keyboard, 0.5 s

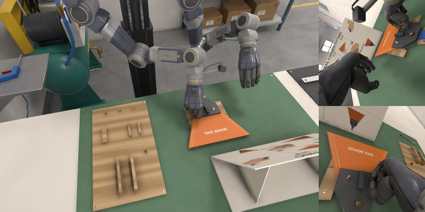R 143 687 505, 14 99 3, -14 5 -99, 0, tips 15 36 106, 18 59 107, 7 43 66, -10 40 59, -22 40 53. L 336 603 596, 24 93 -29, 33 20 92, 30, tips 15 -24 125, 21 -69 126, 4 -69 125, -12 -70 122, -27 -72 109. Base. Camera 699, -3 78 62, 100 3 0

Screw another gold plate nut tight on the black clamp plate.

R> d1 s2 k7 q49 l1 x1 thumb 2 5 -3 index 1 -4 -3 middle 0 0 6 ring 0 1 5 little 0 -1 4 L> x1
